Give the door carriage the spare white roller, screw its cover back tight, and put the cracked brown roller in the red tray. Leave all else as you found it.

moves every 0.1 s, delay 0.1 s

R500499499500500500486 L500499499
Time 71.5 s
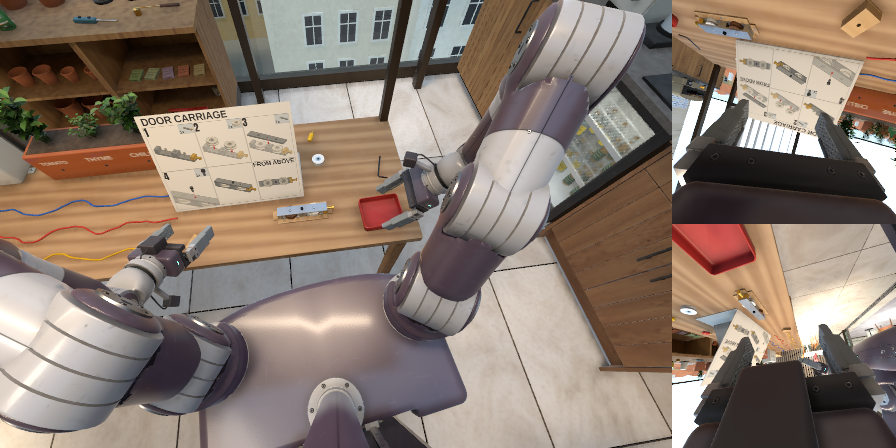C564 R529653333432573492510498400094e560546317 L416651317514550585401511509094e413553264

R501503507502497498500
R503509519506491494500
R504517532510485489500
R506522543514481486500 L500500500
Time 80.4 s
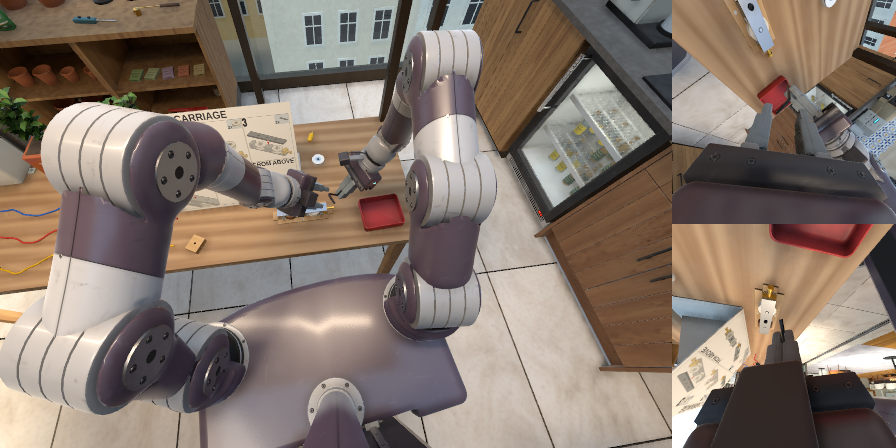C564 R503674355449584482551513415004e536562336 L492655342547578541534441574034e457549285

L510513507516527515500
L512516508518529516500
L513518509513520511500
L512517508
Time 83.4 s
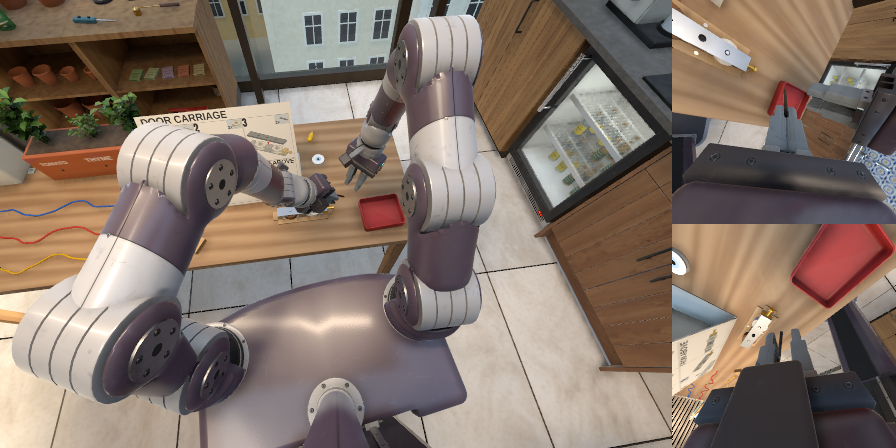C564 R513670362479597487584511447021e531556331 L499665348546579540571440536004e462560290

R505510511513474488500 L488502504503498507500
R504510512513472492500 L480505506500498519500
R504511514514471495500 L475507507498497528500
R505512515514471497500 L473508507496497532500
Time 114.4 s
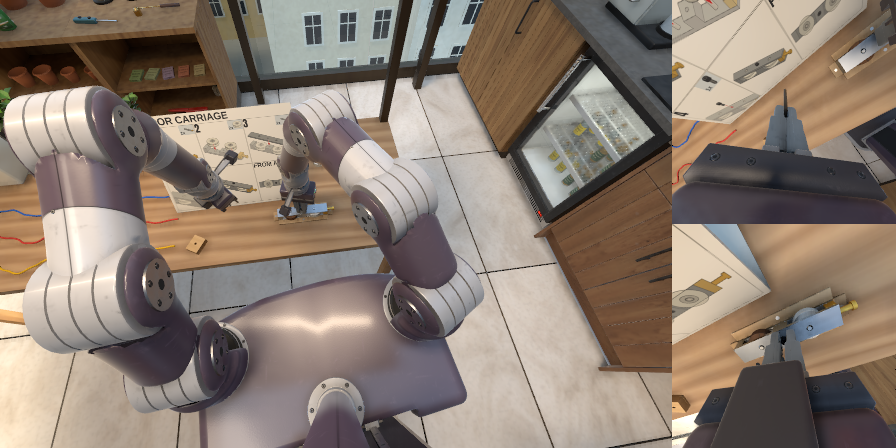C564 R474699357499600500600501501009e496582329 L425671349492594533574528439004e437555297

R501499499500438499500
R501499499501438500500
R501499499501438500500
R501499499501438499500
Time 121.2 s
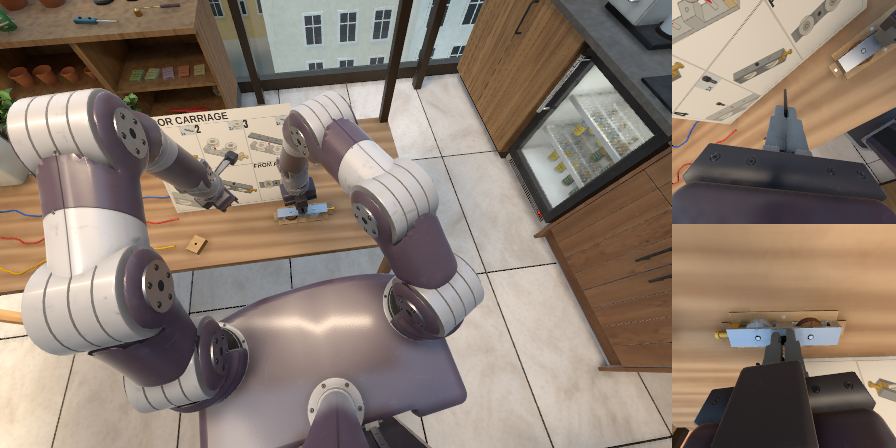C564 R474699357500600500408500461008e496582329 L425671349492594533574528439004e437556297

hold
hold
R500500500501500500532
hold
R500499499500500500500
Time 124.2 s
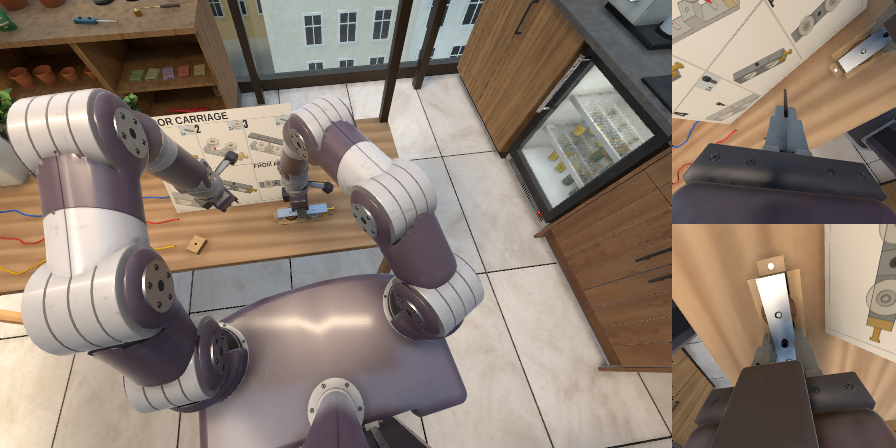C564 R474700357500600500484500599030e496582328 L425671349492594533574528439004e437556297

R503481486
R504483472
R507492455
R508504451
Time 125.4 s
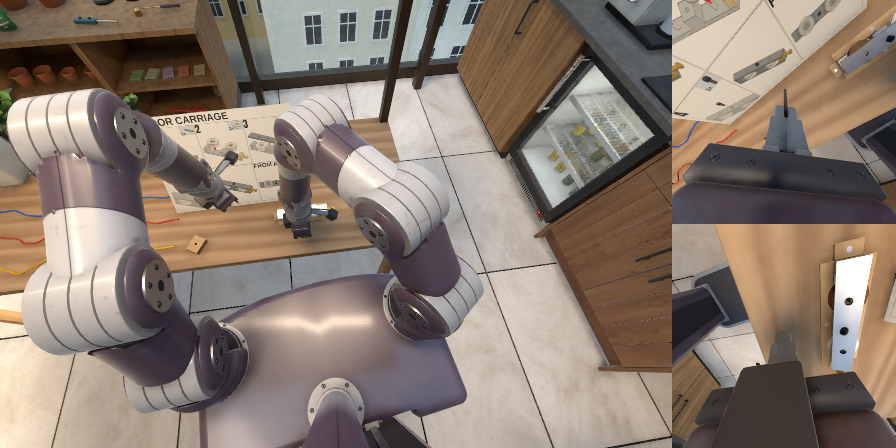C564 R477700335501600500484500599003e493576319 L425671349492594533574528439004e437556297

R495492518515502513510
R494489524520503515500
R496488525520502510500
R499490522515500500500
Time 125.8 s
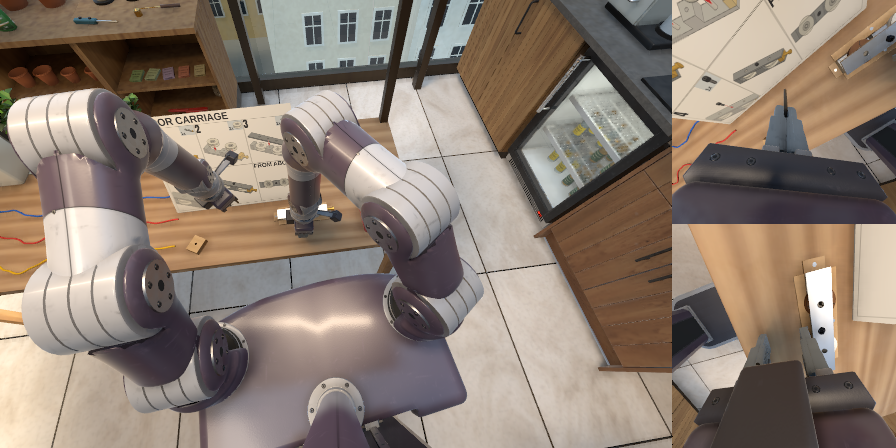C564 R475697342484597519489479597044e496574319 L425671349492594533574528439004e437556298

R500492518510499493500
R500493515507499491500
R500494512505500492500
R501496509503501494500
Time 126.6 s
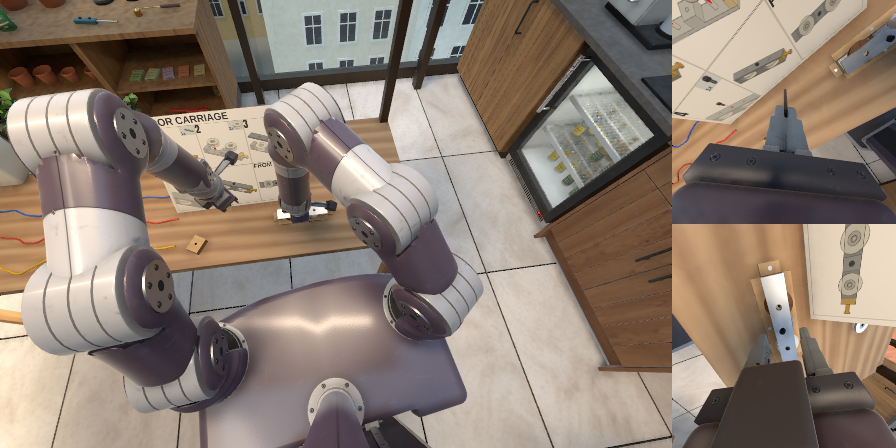C564 R475693353494593537485462591044e491572319 L425671349492594533574528439004e437556297

R501501499
R501507502
R501513505501500499500
R501513505
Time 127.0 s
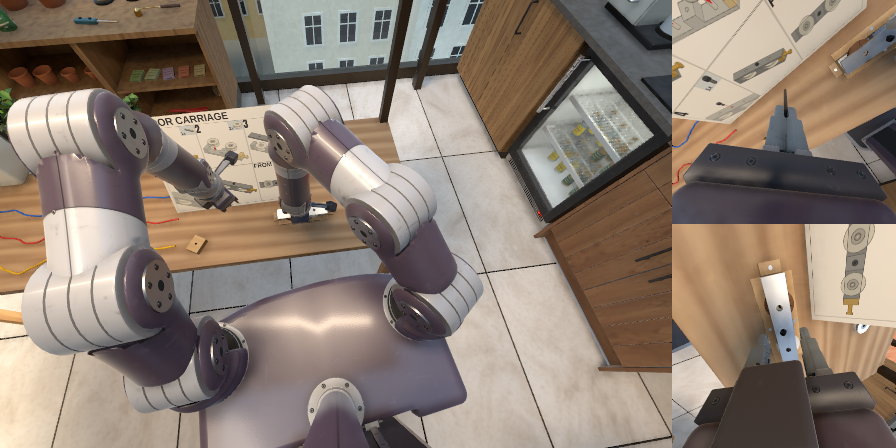C564 R475695354495593537485462591044e490573320 L425671349492594533574528439004e437556298

R501510503
R500508502
R500506502
R500503502
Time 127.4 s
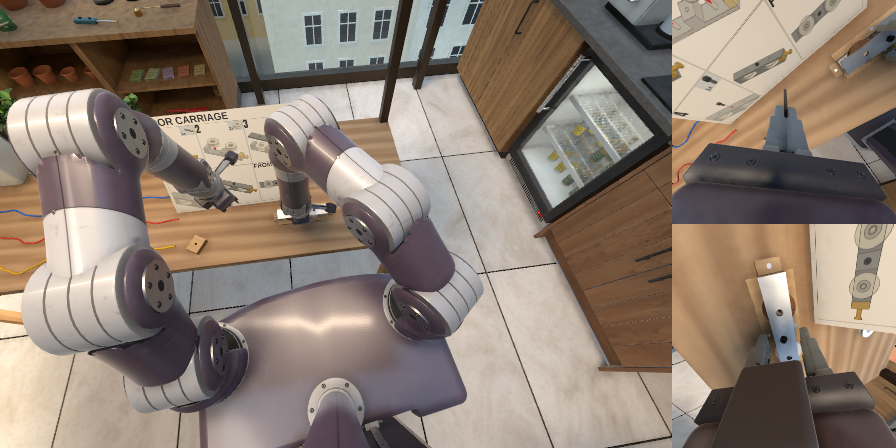C564 R475700356495592538485462591044e489579322 L425671349492594533574528439004e437556297

R501501500
hold
hold
R501499499500500500460
R501499499500500500460
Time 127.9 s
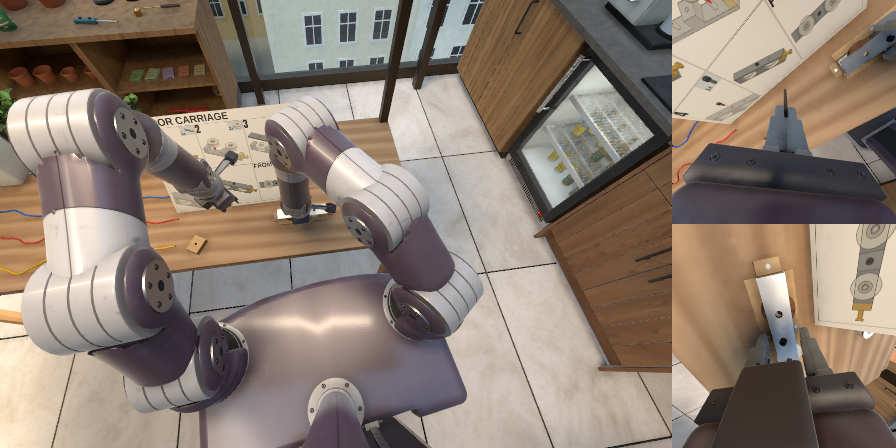C564 R475700356495592538485462591044e489579322 L425671349492594533574528439004e437556297

R501499499500500500460
R501499499500500500490
R501498499500500500490
R501494499500500500490
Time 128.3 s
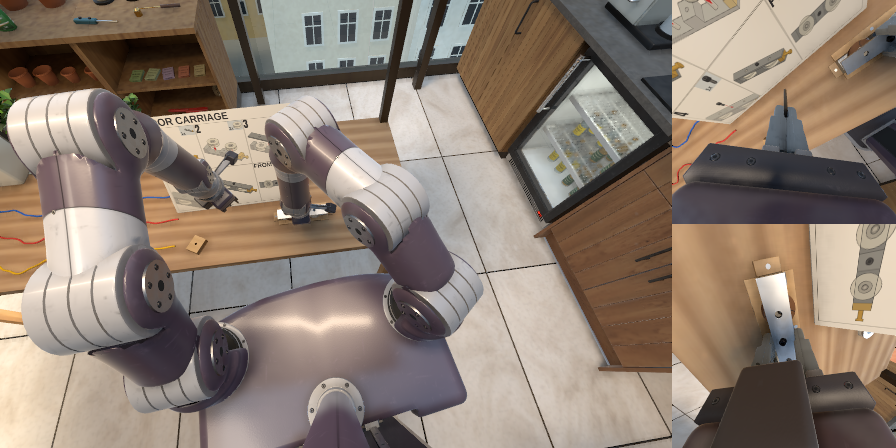C564 R475700356495592538485462591030e489579322 L425671349492594533574528439004e437556297

R501489498
R501486492496500500500
R502486486493500500500
R503491483491500499500
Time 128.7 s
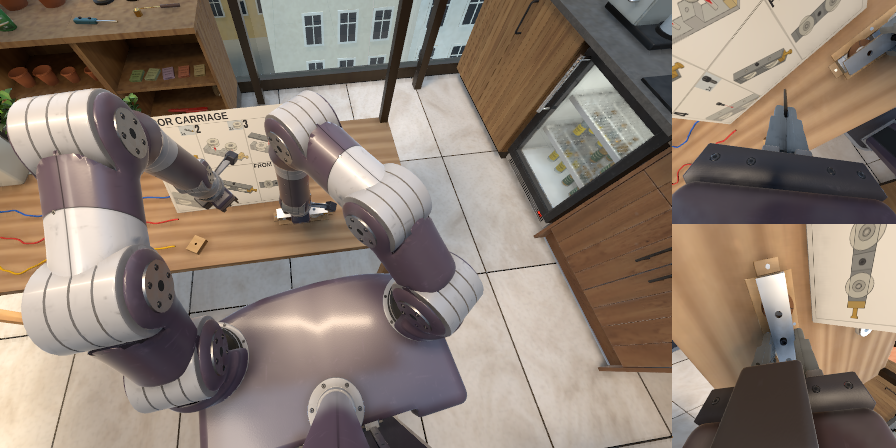C564 R475697355495593536485464592030e490576321 L425671349492594533574528439004e437556297

R503498483491500499500
R503501484492500499500
R503501485492500499500
R503501484492500499500
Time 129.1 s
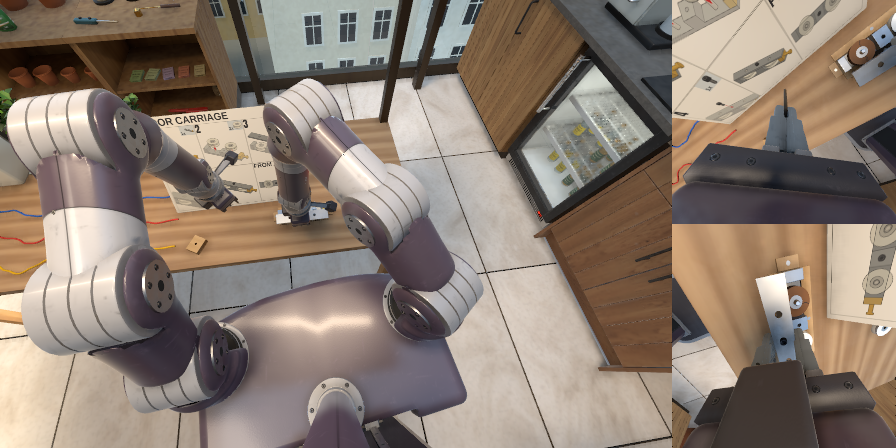C564 R476695348497597524484475596030e490572321 L425671349492594533574528439004e437556297

R503502483492500499500
R503502483492500499500
R502501486493500500500
hold
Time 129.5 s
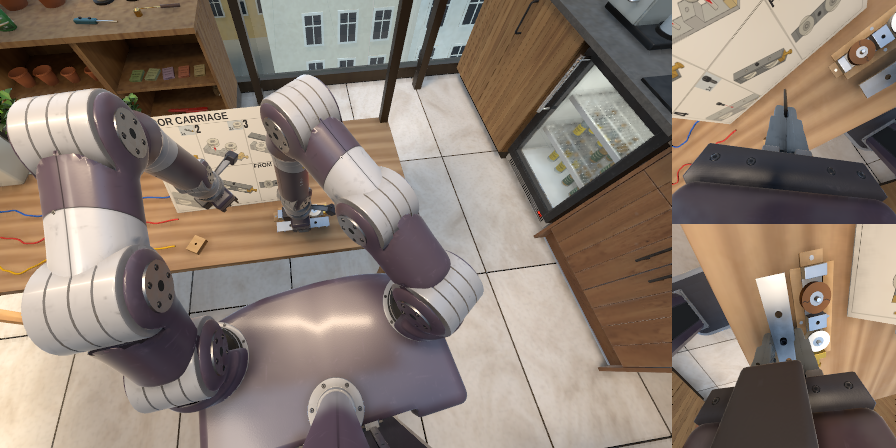C564 R477696342498599514484486598030e489571322 L425671349492594533574528439004e437556297

hold
hold
hold
hold
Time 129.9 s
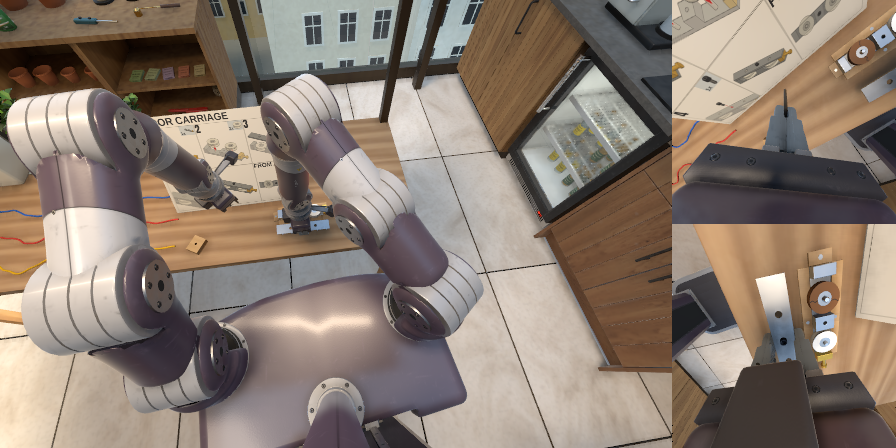C564 R477696340498599510484489598030e490571323 L425671349492594533574528439004e437556297

hold
hold
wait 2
R500498500501500502500
R500498499502500504500
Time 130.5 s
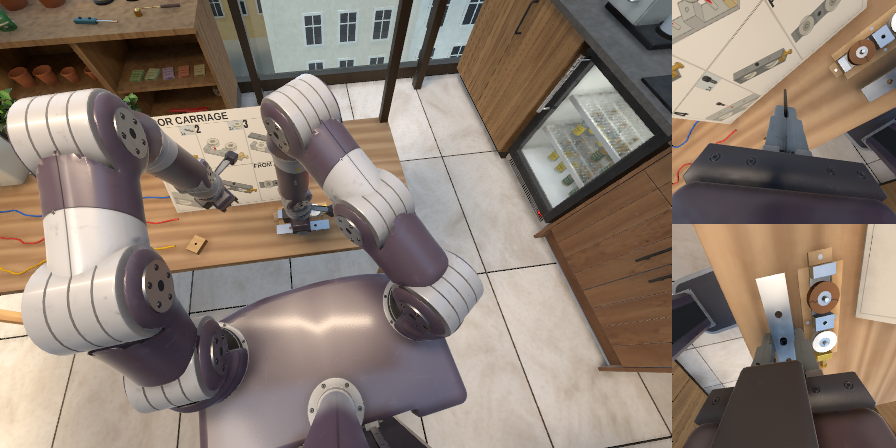C564 R477696340498599510484489598030e490571323 L425671349492594533574528439004e437556297

R501499498504499505500
R501499497506499507500
R501499496507500510500
R503500494508500511500
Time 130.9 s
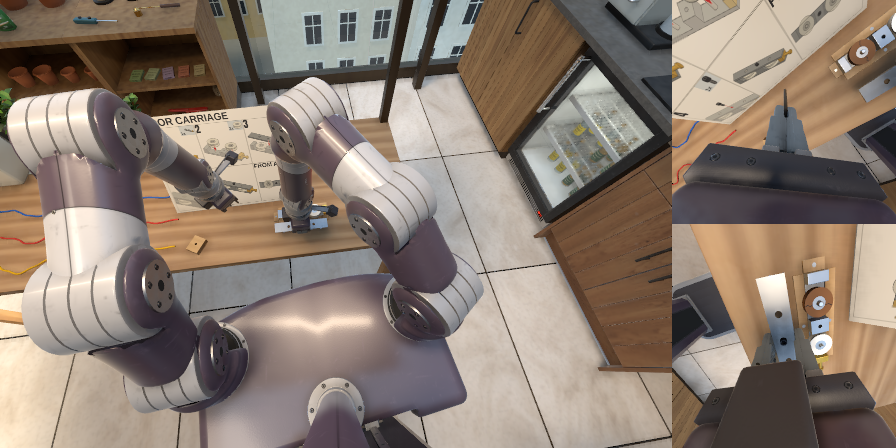C564 R475695341492599514484485598030e492571321 L425671349492594533574528438004e438556297

R504501492507499511500
R506504487503499506500
R506506484497500500500
R503507488493500496500
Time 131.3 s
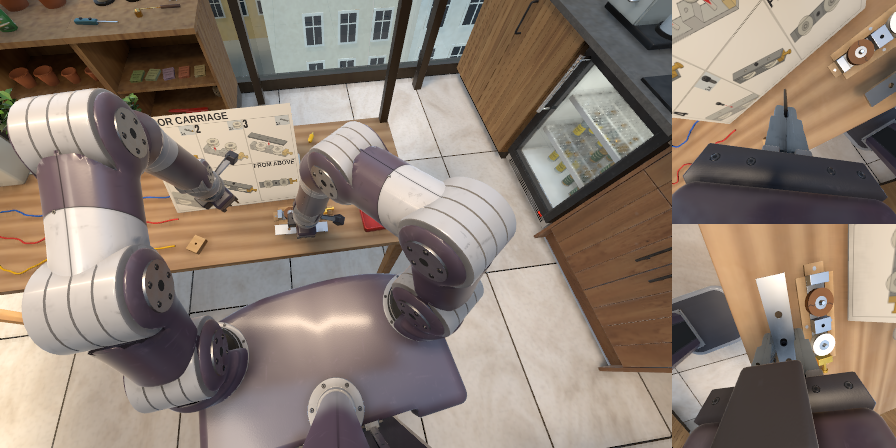C564 R476696339482596520486477596030e505577308 L425671349492594533574528439004e437556298

R501507494492500494500
R502506497492500492500
R503505497493500492500
R502505498494500494500
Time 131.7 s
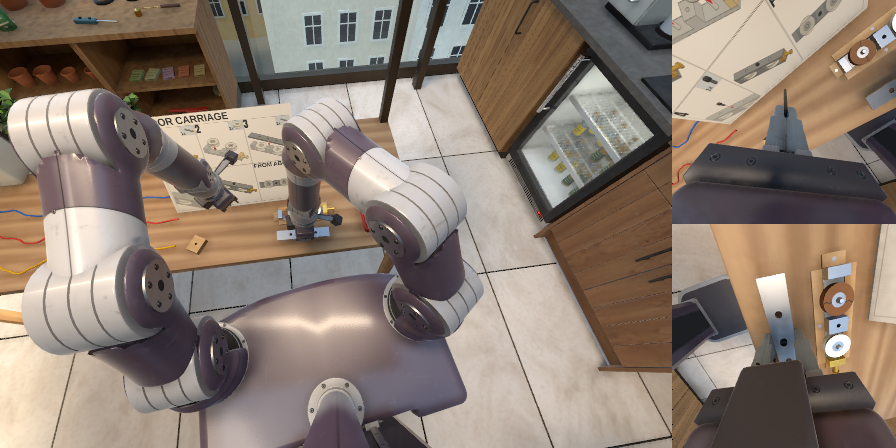C564 R477700335493599508484491598030e494575319 L425671349492594533574528439004e438556297

R501503499496500497500
R501501499498500498500
R500499500
hold
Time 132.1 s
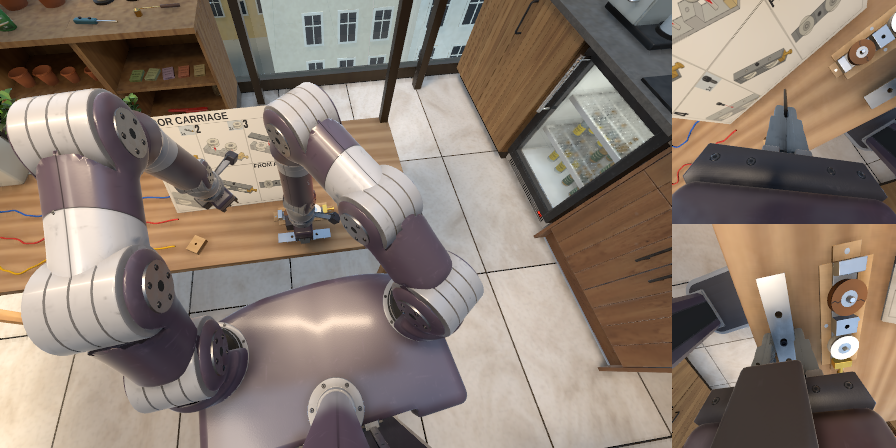C564 R478701335496600504484496599030e489575323 L425671349492594533574528439004e437556297

hold
hold
hold
R501499499
R501500498499500500500
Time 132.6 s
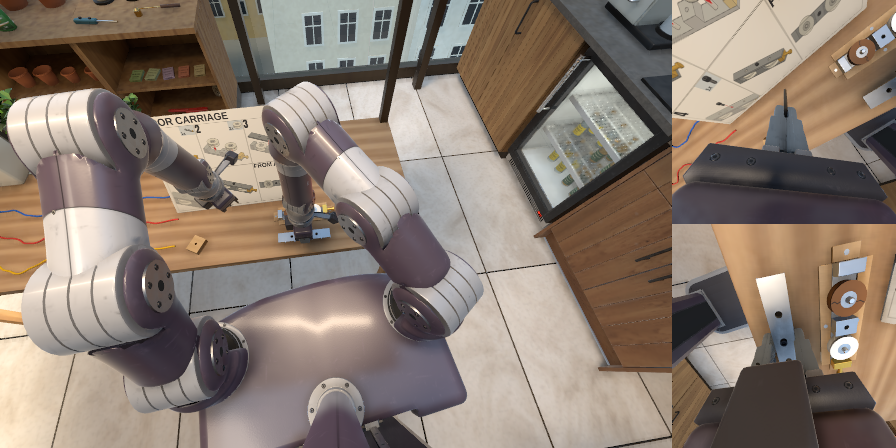C564 R477701335496600504484495599030e489575324 L425671349492594533574528439004e437556297

R500504497496500498500
R502506498495500496500
R503504500497500495500
hold
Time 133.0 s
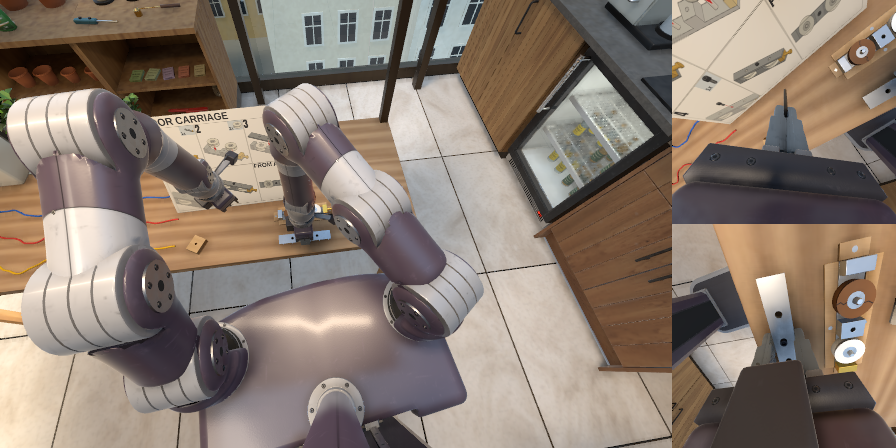C564 R478703335496600501484499599030e489577325 L425671349492594533574528439004e437556297

hold
hold
R501501499498500494500
R502504500498500493500
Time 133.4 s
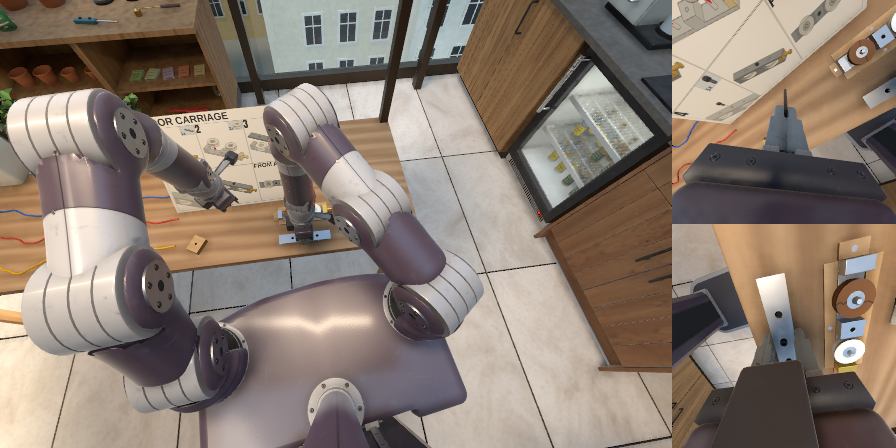C564 R478703335497600501484499599030e489577326 L425671349492594533574528439004e437556298

R502505500498500492500
R501503501
R502503501
R501503500501500498500
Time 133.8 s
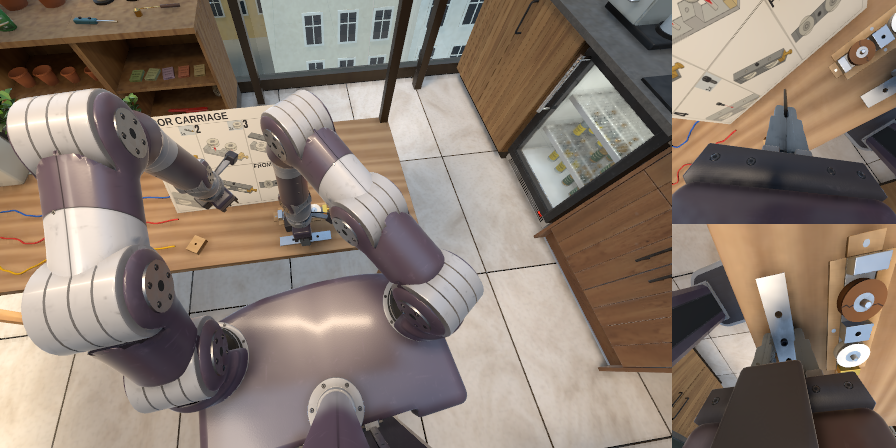C564 R478705335503600498483502599030e487579325 L425671349492594533574528439004e437556297

R501503499
hold
hold
R501499499500500500500
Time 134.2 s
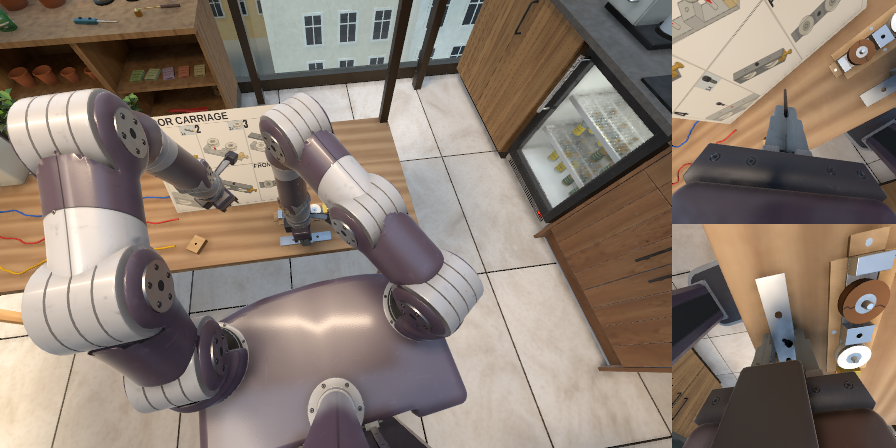C564 R478706335504600499484502599030e486581325 L425671349492594533574528439004e437556298

hold
hold
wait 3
R501500500500500499500
hold
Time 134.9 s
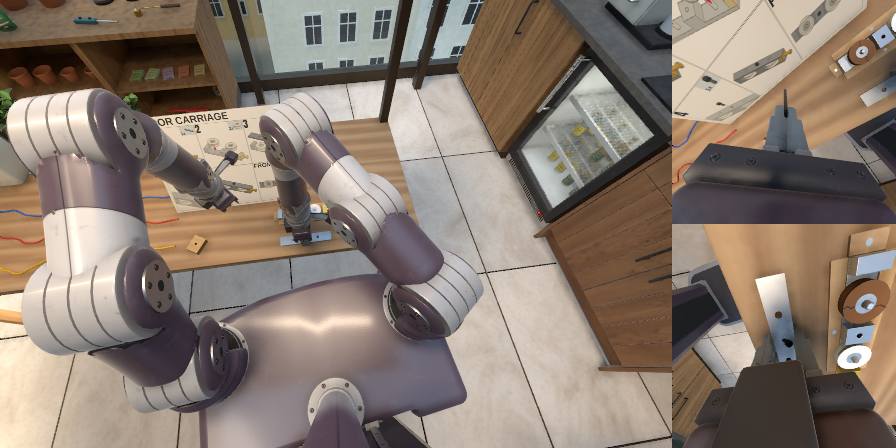C564 R478706335504600499484502599030e486580325 L425671349492594533574528439004e437556297

R501501499
hold
hold
R501499499500500500500
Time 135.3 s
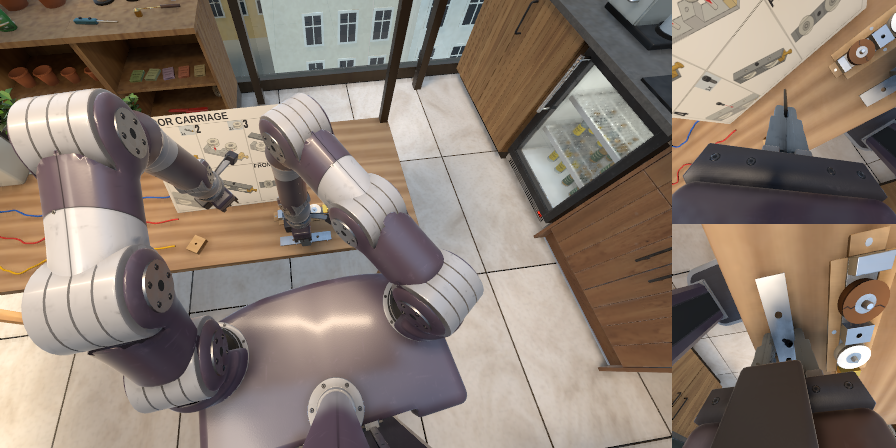C564 R478706335504600499484501599030e486581325 L425671349492594533574528439004e437556298

hold
hold
hold
hold
hold
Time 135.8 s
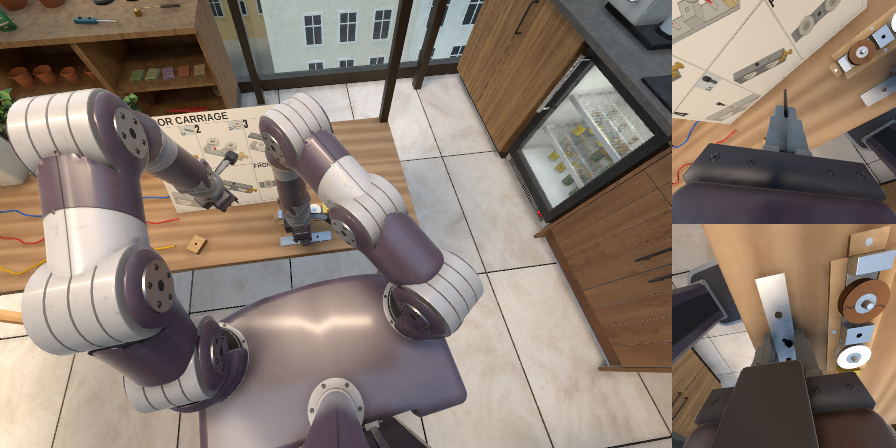C564 R478706335504600499484502599030e486580325 L425671349492594533574528439004e437556297

hold
hold
R501499499500500500514
hold
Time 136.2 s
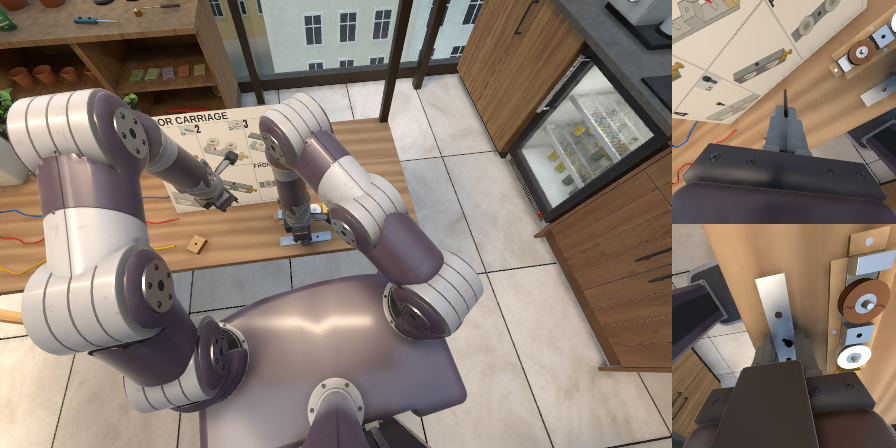C564 R478706335504600499484502599030e486580325 L425671349492594533574528439004e437556297

hold
hold
hold
R500497499
R500494500
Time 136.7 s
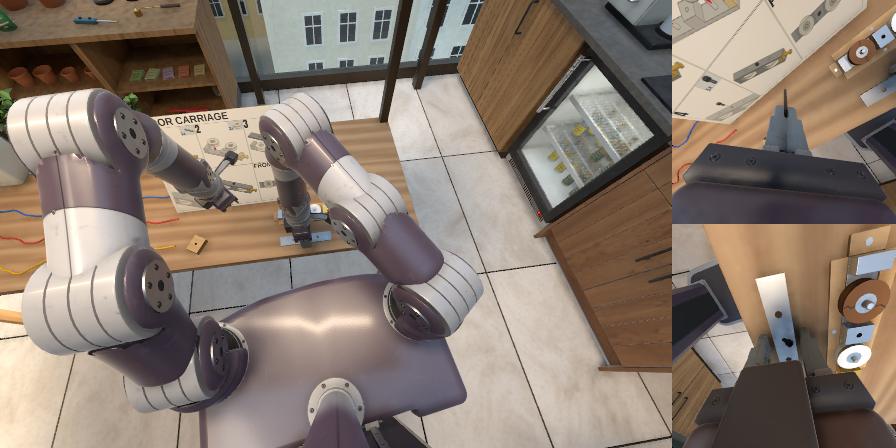C564 R478706335504600499484502599044e486580325 L425671349492594533574528439004e437556297

R500494500
hold
hold
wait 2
R501485499500500500516
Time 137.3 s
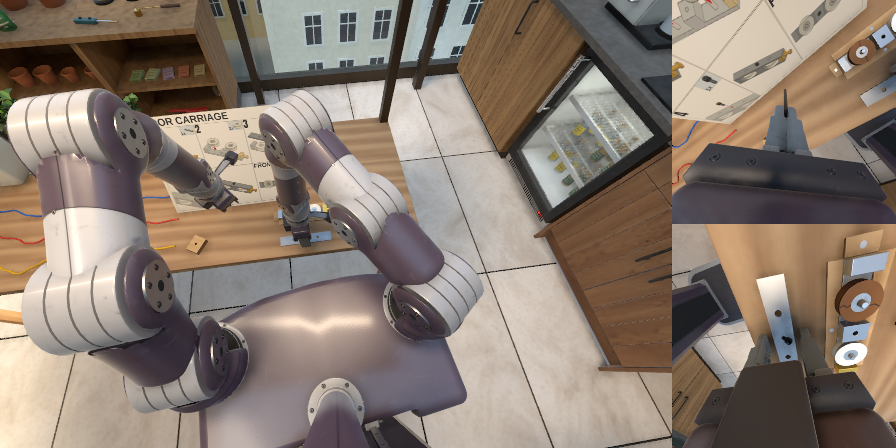C564 R478705335504600499484502599044e487579325 L425671349492594533574528439004e437556297

R500473499
R497472502498500502500
R494481504496501505500
R490489506495501509500
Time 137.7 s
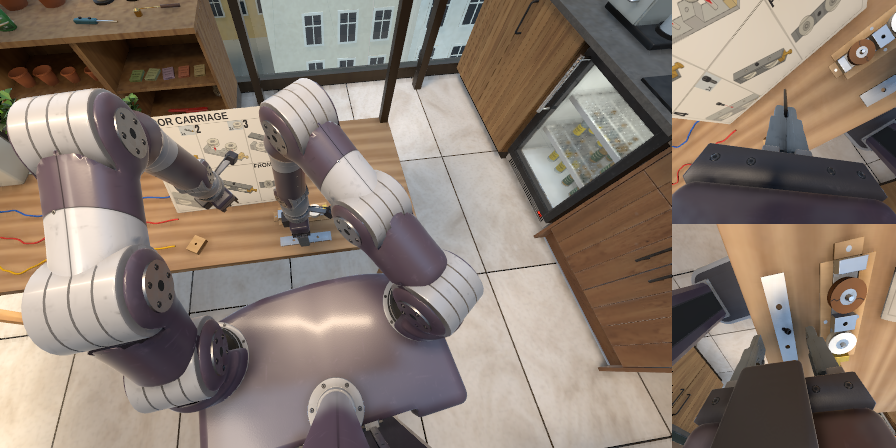C564 R477696336502600497484503599060e490571324 L425671349492594533574528439004e437556298

R487495507495501511500
R486496509496501513500
R486497509497501514500
R487496509500500515500
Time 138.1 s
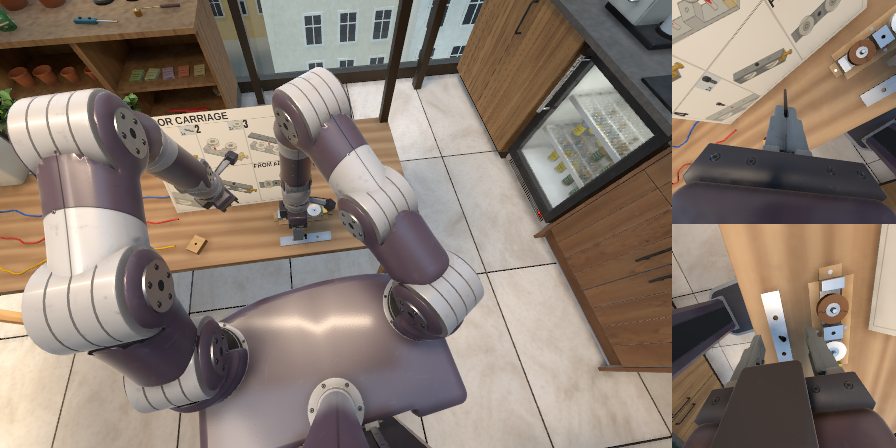C564 R472694338489599491485507599060e494571326 L425671349492594533574528439004e437556297

R487496510502500515500
R489497509503500512500
R493498506503500508500
R497498503503500504500
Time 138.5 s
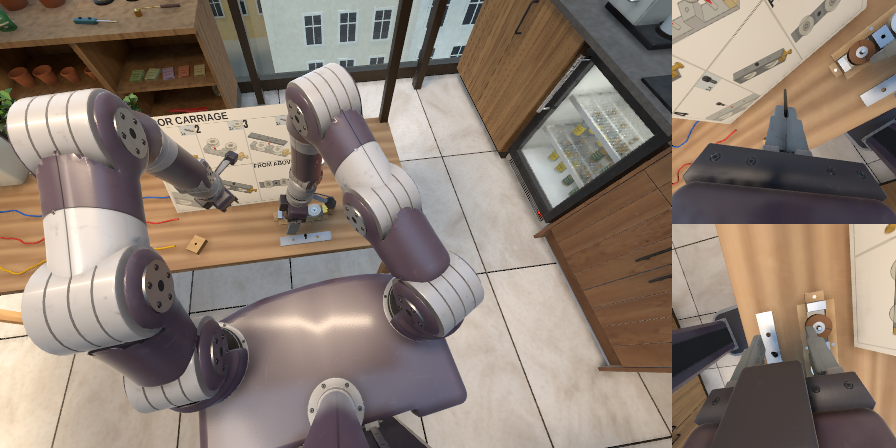C564 R466693342469595493484502599060e497572330 L425671349492594533574528439004e437556297

hold
hold
hold
R500502509
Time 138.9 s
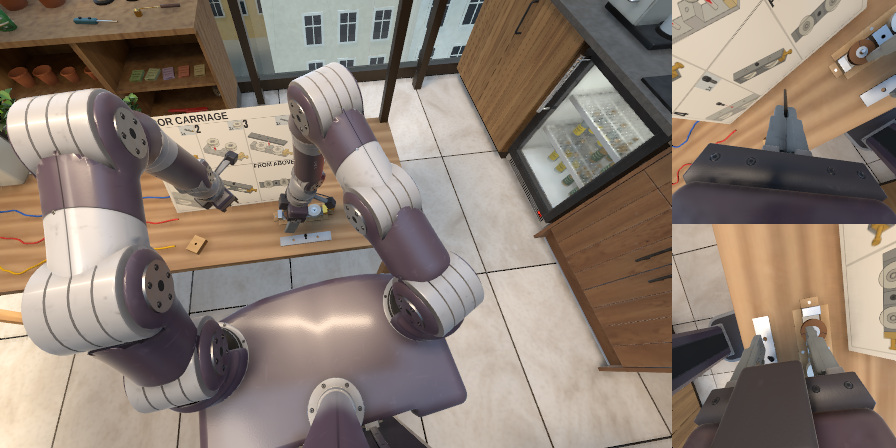C564 R465692343467594494484500599060e497572330 L425671349492594533574528439004e437556297

R499505519
R498508527
R497511529
R498515520
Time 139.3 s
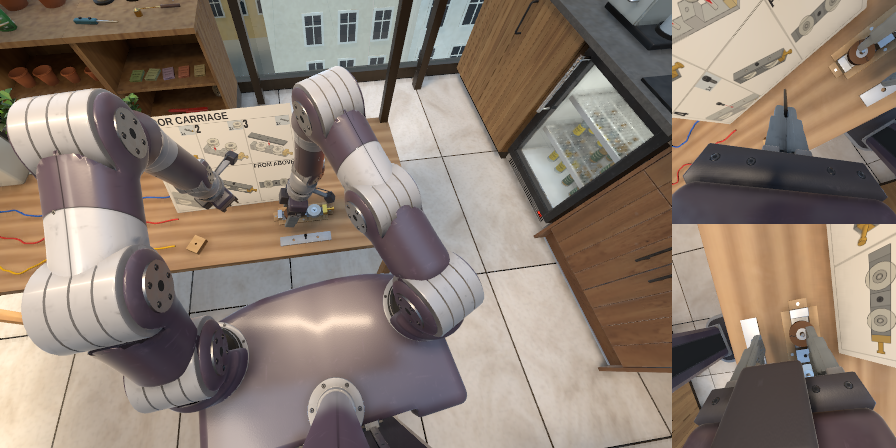C564 R464695352467594494484501599060e499578334 L425671349492594533574528439004e437556297

R499517508
R500516500
R501512498
R501506499
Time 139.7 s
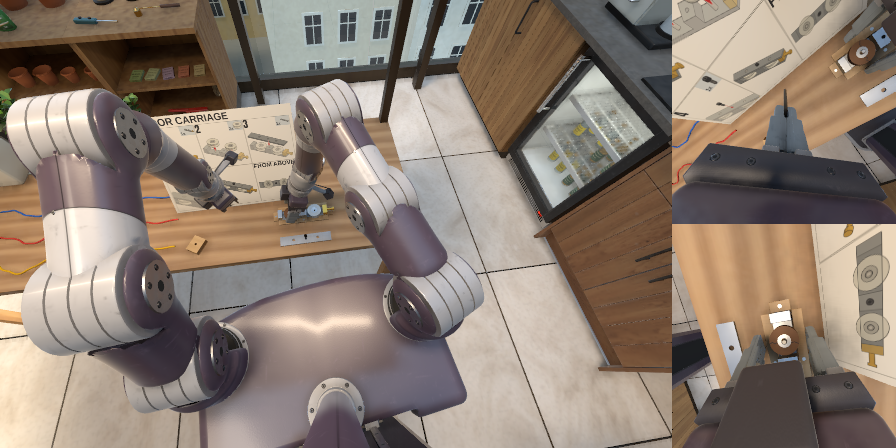C564 R464702355467594494484501599060e498583336 L425671349492594533574528439004e437556297

hold
hold
hold
R500499499500500501460
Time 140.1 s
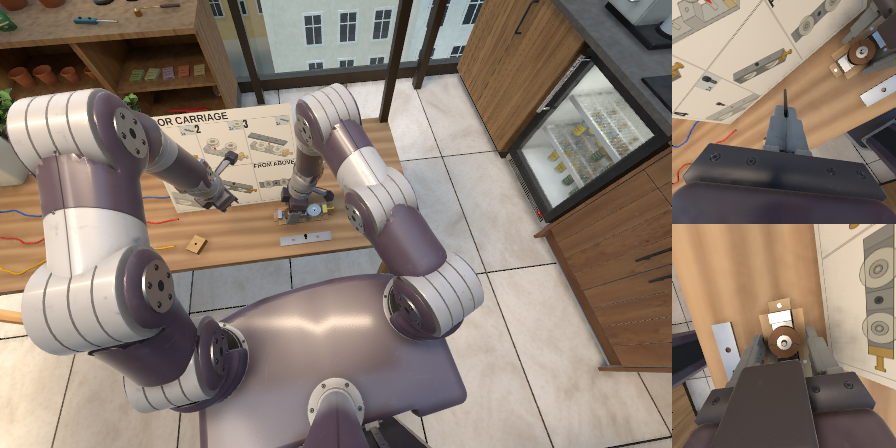C564 R464703355467594494484500599060e498585336 L425671349492594533574528439004e437556297

R500500499500500501460
R501500499500500500460
R501500499500500500490
R501496499500500500490
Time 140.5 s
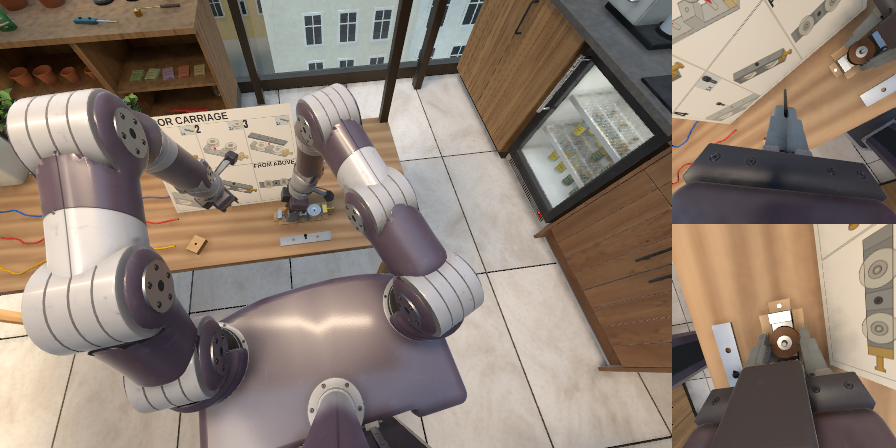C564 R464703356467594494484500599043e498585337 L425671349492594533574528439004e437556297

R501490499500500500490
R501484499
R501482499
R503478499500501499500
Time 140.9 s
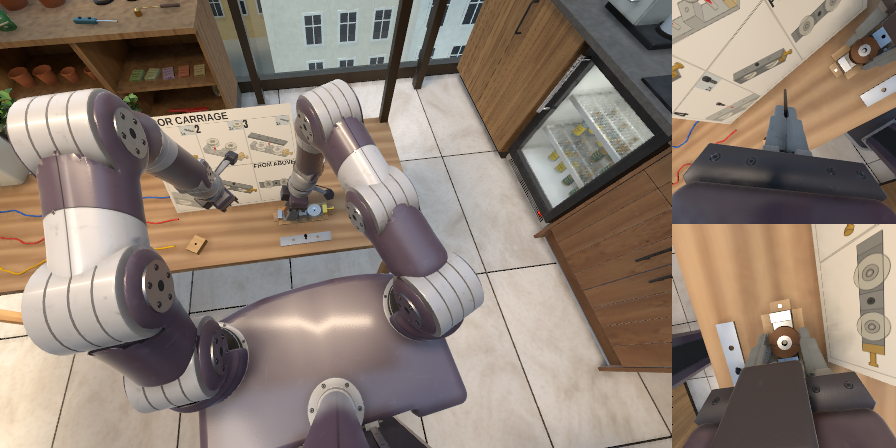C564 R464700355467594494484500599043e499582336 L425671349492594533574528439004e437556297

R507472499501504498500
R521475500503512493500
R541485500505524487500
R555493501508532484500
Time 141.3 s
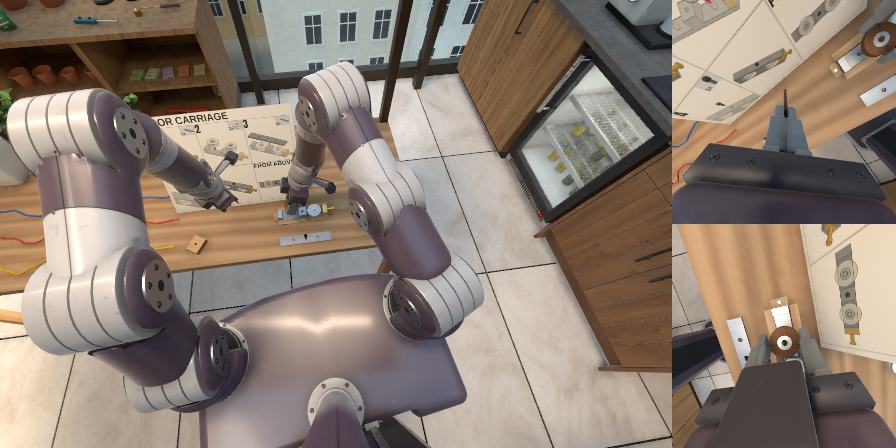C564 R469690356472596501496498600043e502569331 L425671349492594533574528439004e437556297

R560495501511534484500
R562497499513533486500
R563497498515533488500
R561496499515534493500
